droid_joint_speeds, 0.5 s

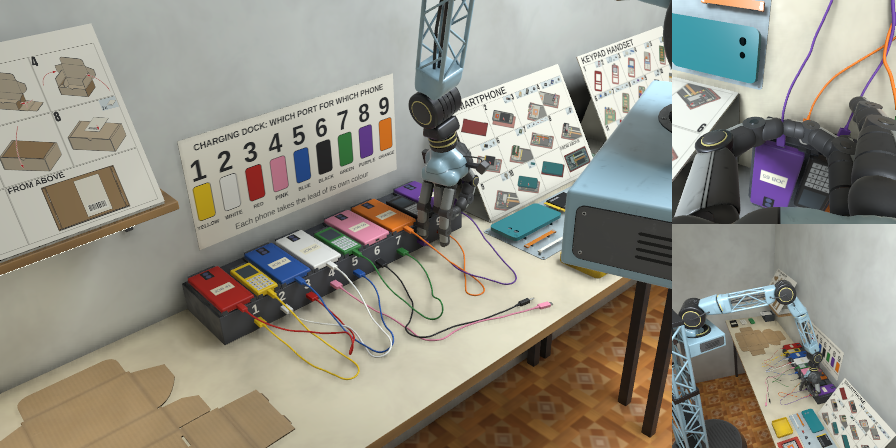R joints 31 71 -6 87 -18 22 -95, 598 -461 73, -11 -19 -98, 20 96 -21, 0, tips 0 -12 159, 30 94 177, 0 6 162, -30 94 176. Torso joints 794. Base. Camera 17 808 822, 52 -71 -48, -83 -55 -8

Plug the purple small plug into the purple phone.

[0.43, 0.04, 0.38, -0.18, 0.32, 0.30, -0.66, 1.00, 0.000, 0.000, 0.000, 0.000, 0.000, 0.000, 0.000, 0.000, 0.000, 0.000, 0.000, 0.000, -0.001, 0.000, 0.000, 0.000]
